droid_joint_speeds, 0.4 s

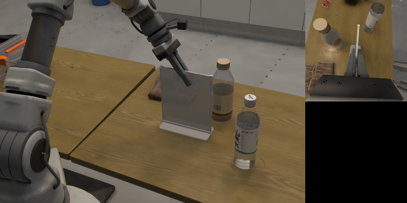R joints -55 40 -12 88 148 -57 109, 494 300 183, 40 -40 -82, -71 -71 0, 4. Torso joints 243. Camera 110 -642 801, 23 80 -56, 95 -31 -6

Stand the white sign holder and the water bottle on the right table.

[0.02, -0.12, 0.03, -0.07, 0.01, -0.16, -0.10, 1.00, 0.000]
